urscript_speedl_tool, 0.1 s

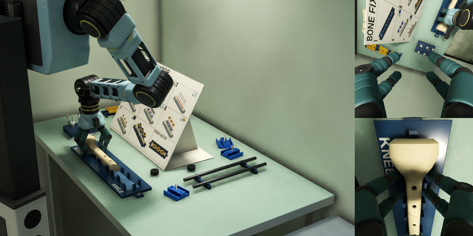R -285 768 1643, 2 100 0, 85 -2 53, 40, tips 19 -28 130, 19 28 131, -19 27 130, -19 -27 130. L -234 394 1833, 0 100 0, -64 0 -77, 44, tips 19 30 131, 19 -30 131, -19 -30 131, -19 30 131. Base. Camera 795, 0 37 93, 100 0 0

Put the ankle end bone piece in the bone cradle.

speedl(in_tool([0.000, 0.000, -0.019, 0.00, 0.00, 0.00]), a=5) # right
rq_move(158) # right
set_thumb([0.000, 0.000, 0.000]) # right
set_index([0.000, 0.000, 0.000]) # right
set_middle([0.000, 0.000, 0.000]) # right
set_ring([0.000, 0.000, 0.000]) # right
speedl(in_tool([0.000, 0.000, 0.000, 0.00, 0.00, 0.00]), a=5) # left
rq_move(154) # left
set_thumb([0.000, 0.000, 0.000]) # left
set_index([0.000, 0.000, 0.000]) # left
set_middle([0.000, 0.000, 0.000]) # left
set_ring([0.000, 0.000, 0.000]) # left
set_base([0.000, 0.000, 0.00])
